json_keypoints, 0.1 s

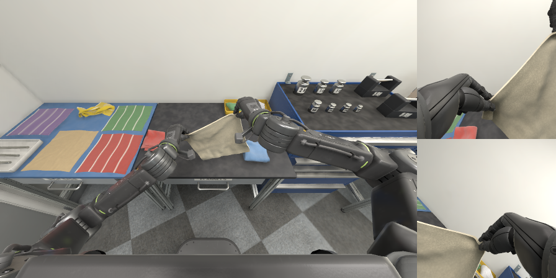R 521 -103 1126, 59 15 -80, 77 19 61, 0, tips 12 33 105, 19 41 105, 7 44 107, -9 36 47, -19 35 43. L 496 85 1036, 56 -31 -77, -83 -21 -51, 0, tips 14 -32 106, 21 -43 106, 2 -40 105, -9 -36 47, -18 -35 43. Base. Head 0 50. Camera 130 0 1448, 64 0 -77, 0 -100 0
{"right": {"points": [450.2, -120.5, 1221.6, 513.0, -104.8, 1120.1, 528.4, -100.9, 1132.2], "thumb": [11.6, 32.9, 105.5], "index": [18.8, 41.0, 105.2], "middle": [6.7, 43.9, 106.8], "ring": [-8.6, 35.9, 46.6], "little": [-18.5, 35.3, 42.7]}, "left": {"points": [429.7, 123.0, 1128.3, 488.0, 83.4, 1030.7, 504.6, 87.5, 1041.0], "thumb": [13.7, -32.3, 106.3], "index": [20.9, -42.8, 105.7], "middle": [1.7, -40.3, 105.4], "ring": [-8.9, -35.9, 47.0], "little": [-18.4, -35.3, 43.0]}, "base": [0.0, 0.0, 0.000], "head": [-0.001, 0.874]}

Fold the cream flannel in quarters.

{"right": {"points": [445.3, -122.8, 1208.0, 507.1, -106.4, 1105.9, 522.6, -102.5, 1117.9], "thumb": [14.3, 51.4, 98.6], "index": [16.9, 31.7, 101.3], "middle": [4.1, 33.7, 101.5], "ring": [-9.0, 35.3, 47.1], "little": [-18.2, 35.4, 42.8]}, "left": {"points": [431.3, 127.6, 1143.0, 488.5, 94.8, 1042.2, 505.1, 96.4, 1053.2], "thumb": [14.4, -54.9, 98.3], "index": [17.5, -33.1, 101.8], "middle": [4.8, -33.4, 100.7], "ring": [-8.6, -35.6, 47.1], "little": [-17.9, -34.6, 42.7]}, "base": [0.0, -0.1, 0.000], "head": [0.001, 0.874]}
